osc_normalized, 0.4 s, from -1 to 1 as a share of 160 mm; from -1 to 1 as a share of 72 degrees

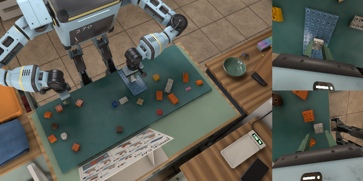R 336 -297 865, 0 1 -100, -100 -5 0, 49. L 394 92 852, 0 1 -100, 1 -100 -1, 30. Base. Camera 981 -294 2019, -38 27 -88, 51 86 4

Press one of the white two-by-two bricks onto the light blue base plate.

[0.000, 0.000, 0.000, 0.000, 0.000, 0.000, 0.11, -0.025, 0.025, -0.048, 0.000, 0.000, 0.007, 0.65, 0.000, 0.000, 0.000]
